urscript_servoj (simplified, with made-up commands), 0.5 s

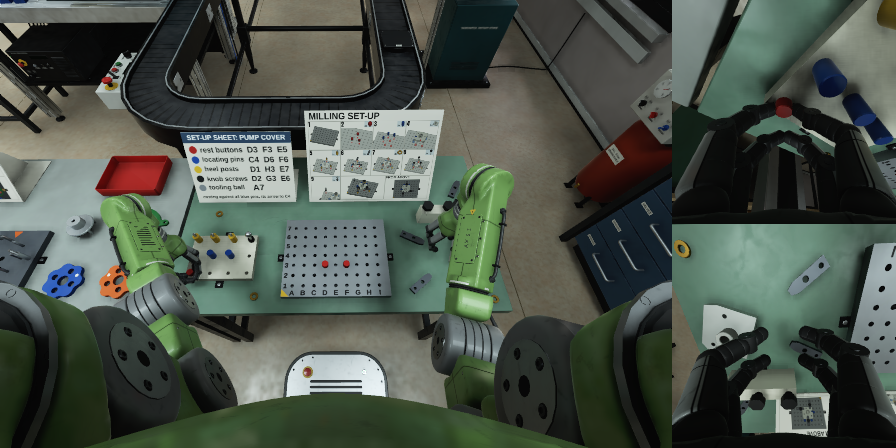R joints 16 -23 64 68 126 140 20, 438 -299 122, 0 0 -100, 0 100 0, 34, tips 18 -25 146, 18 25 147, -18 25 147, -18 -25 147. L joints 38 -3 62 25 133 131 -135, 374 422 41, -26 -22 -94, 65 -76 0, 14, tips 18 15 146, 18 -15 146, -18 -5 146, -18 6 145. Torso joints 832. Base. Head 0 60. Camera 99 1 812, 50 0 -87, 0 -100 0
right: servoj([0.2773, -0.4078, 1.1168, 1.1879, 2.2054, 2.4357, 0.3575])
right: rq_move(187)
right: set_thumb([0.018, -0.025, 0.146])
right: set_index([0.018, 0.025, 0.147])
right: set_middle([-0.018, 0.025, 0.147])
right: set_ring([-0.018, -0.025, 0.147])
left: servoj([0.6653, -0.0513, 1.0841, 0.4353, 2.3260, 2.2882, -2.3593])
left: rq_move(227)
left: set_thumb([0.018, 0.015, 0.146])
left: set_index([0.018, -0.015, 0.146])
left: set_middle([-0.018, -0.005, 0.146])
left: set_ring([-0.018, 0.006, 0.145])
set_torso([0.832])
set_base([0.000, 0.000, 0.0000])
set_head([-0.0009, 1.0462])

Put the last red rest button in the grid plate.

right: rq_move(186)
left: servoj([0.5976, -0.2119, 1.4065, 0.4008, 2.1788, 2.5273, -2.4568])
left: rq_move(255)
left: set_thumb([0.018, 0.007, 0.143])
left: set_index([0.018, -0.004, 0.142])
left: set_middle([-0.018, 0.007, 0.140])
left: set_ring([-0.018, -0.005, 0.140])
set_base([0.000, 0.000, -0.0001])
set_head([-0.0009, 1.0446])
